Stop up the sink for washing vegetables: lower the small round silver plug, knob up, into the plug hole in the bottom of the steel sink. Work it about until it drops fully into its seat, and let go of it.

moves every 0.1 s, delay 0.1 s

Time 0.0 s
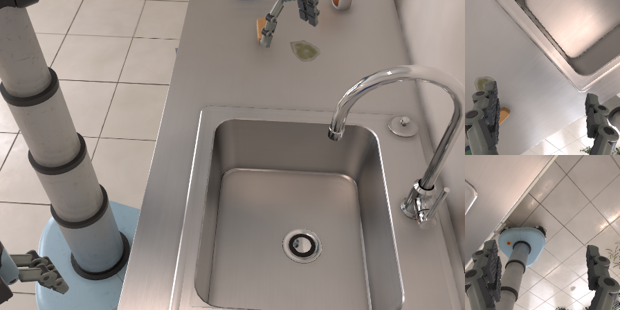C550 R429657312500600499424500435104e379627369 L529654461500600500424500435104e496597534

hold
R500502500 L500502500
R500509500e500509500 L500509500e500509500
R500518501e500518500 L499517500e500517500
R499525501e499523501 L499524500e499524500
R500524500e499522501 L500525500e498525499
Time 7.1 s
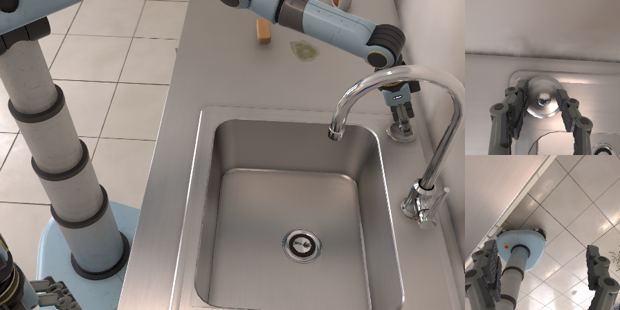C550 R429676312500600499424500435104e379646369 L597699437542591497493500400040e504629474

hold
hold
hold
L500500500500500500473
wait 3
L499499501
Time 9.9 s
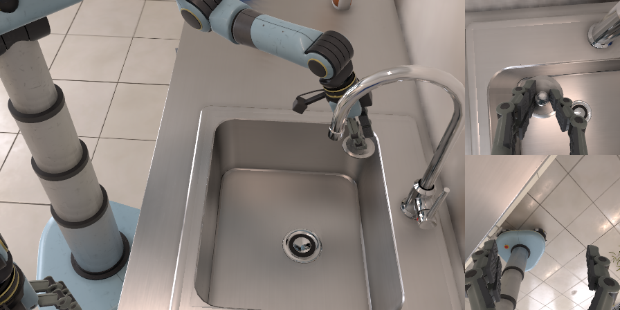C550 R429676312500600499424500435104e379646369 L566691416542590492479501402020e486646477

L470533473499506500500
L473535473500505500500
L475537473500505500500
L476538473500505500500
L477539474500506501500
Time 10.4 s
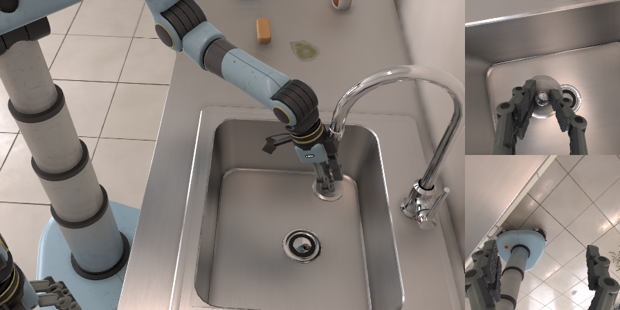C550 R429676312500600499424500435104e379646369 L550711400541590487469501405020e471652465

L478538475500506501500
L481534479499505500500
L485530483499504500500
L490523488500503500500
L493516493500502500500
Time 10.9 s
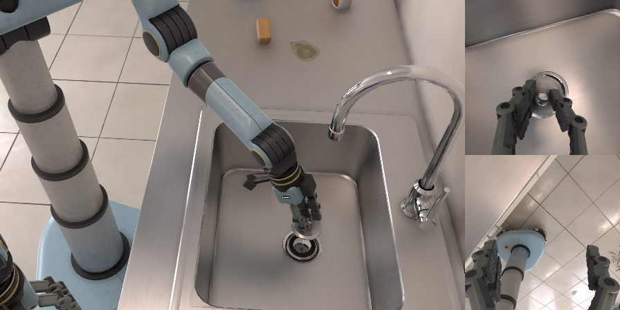C550 R429676312500600499424500435104e379646369 L541728390539590484461500408020e468650457

L496508497
hold
hold
hold
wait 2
L502509499
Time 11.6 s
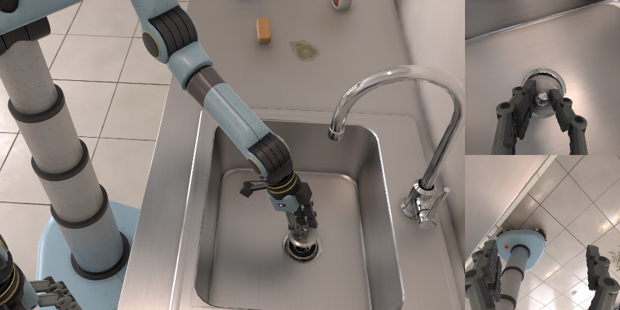C550 R429676312500600499424500435104e379646369 L539731388539590483460500408020e469649454

L503518497
L503520498
L501517499
L500512500
L500508500
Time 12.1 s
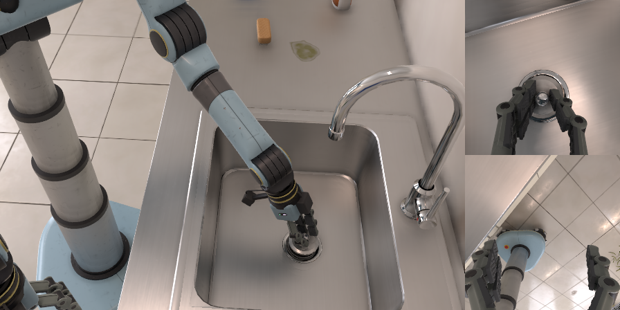C550 R429676312500600499424500435104e379646369 L541739387539590483460500408020e474643447

L500505501
L500503502
L499502501500503500500
R500500500 L499502500501505500500
L499502500501501500500
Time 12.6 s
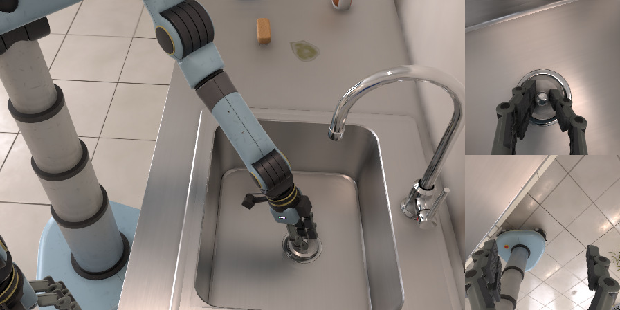C550 R429676312500600499424500435104e379646369 L541741387539590482458500409020e478639444

L499502501500496500500
hold
hold
hold
L499501501
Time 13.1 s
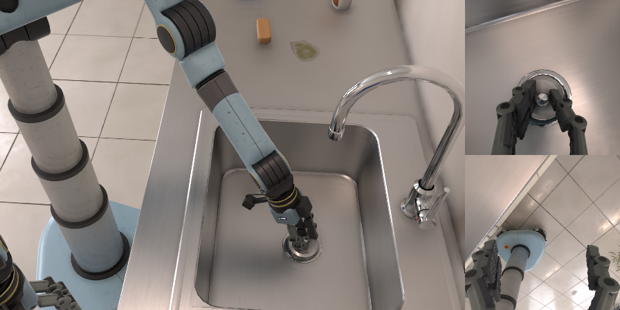C550 R429676312500600499424500435104e379646369 L541741387540590483459501409020e479637442

L499500501500499501510
L499499501500499500507
L499499501500500500500
hold
hold
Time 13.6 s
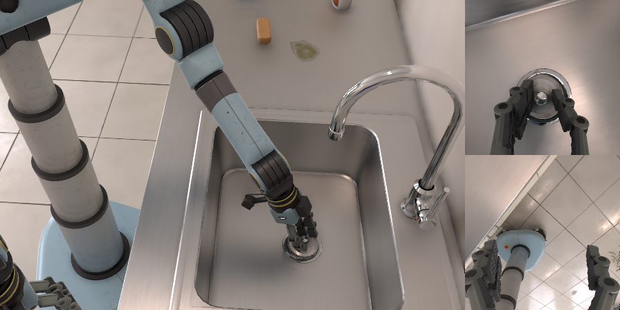C550 R429676312500600499424500435104e379646369 L540741387539591483460501408027e478639443

L500499500
L500498500500500500508
L500497500
L500496500500500500516
L499494500
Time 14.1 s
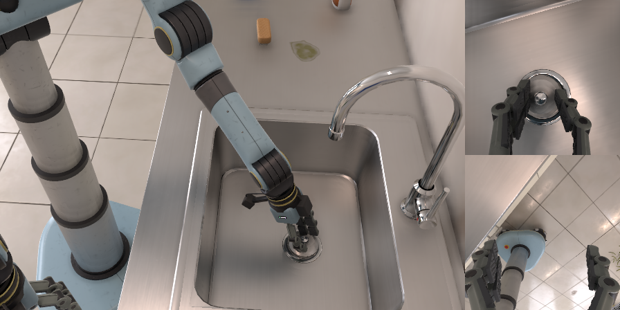C550 R429676312500600499424500435104e379646369 L540741387539591483460501408037e477640444

L499490500500500500513
L498487500
L497483499500500500506
L495477499
L493471499500500499504
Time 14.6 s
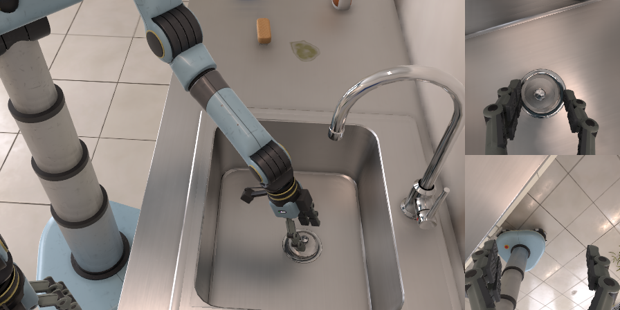C550 R429676312500600499424500435104e379646369 L539732387539591484460501408058e470647452

L491465499
L489461499500500500504
L488458500
L487457500500501500504
L488460500
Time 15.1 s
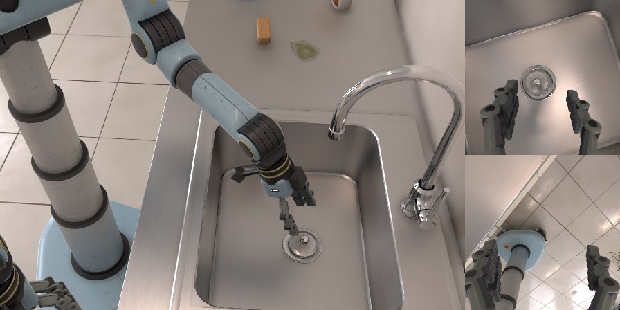C550 R429676312500600500424500435104e379646369 L534714388539590483460500408067e462653457

L490467501500500500503
L492476501
L494482500
L497490500
hold
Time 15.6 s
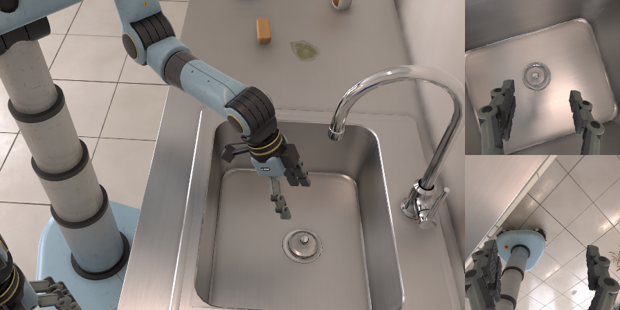C550 R429676312500600499424500435104e379646369 L530700388539590483460500408073e457655459

hold
hold
hold
hold
hold
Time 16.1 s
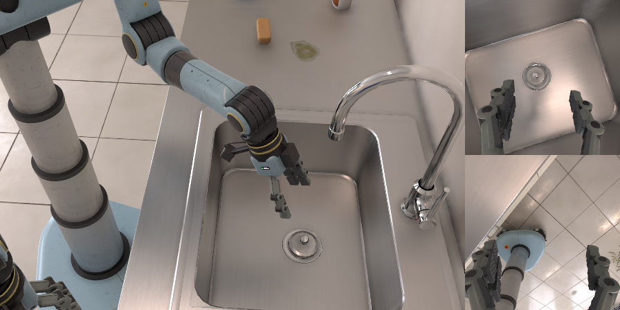C550 R429676312500600499424500435104e379646369 L530700388539590483460500408073e457655459

hold
hold
hold
hold
hold
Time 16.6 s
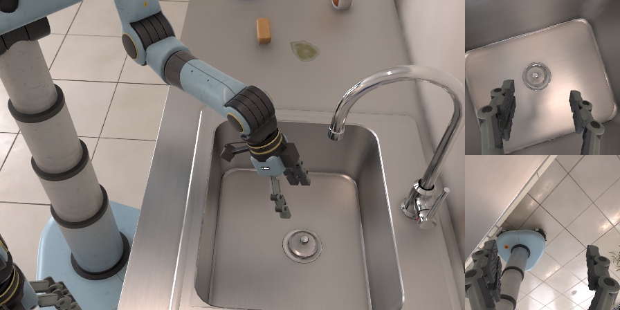C550 R429676312500600499424500435104e379646369 L530700388539590483460500408073e457655459

done
